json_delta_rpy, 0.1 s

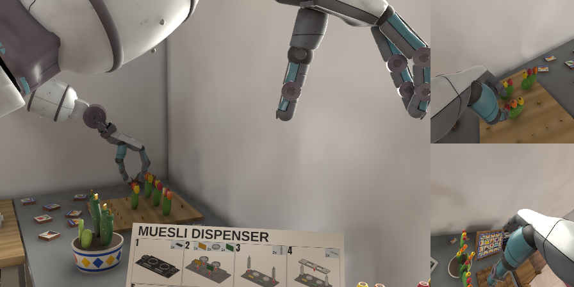R 697 -651 560, 8 -6 -99, 80 -59 10, 119, tips 21 -14 152, 30 130 154, 6 130 155. L 674 585 147, 2 -17 -98, -100 -6 -1, 34, tips 21 -31 153, 34 -85 155, 9 -85 154. Camera 363 -1115 629, 34 92 -21, 94 -35 1

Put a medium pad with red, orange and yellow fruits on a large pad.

{"left": {"position": {"x": -0.1, "y": -1.4, "z": -11.1}, "rotation": {"roll": 0.2, "pitch": 0.0, "yaw": 0.5}, "grip": 0.24, "thumb": {"thumb_x": 0.0, "thumb_y": -3.1, "thumb_z": 0.0}, "index": {"index_x": 0.0, "index_y": 3.0, "index_z": 0.0}, "middle": {"middle_x": 0.0, "middle_y": 2.5, "middle_z": 1.0}}}
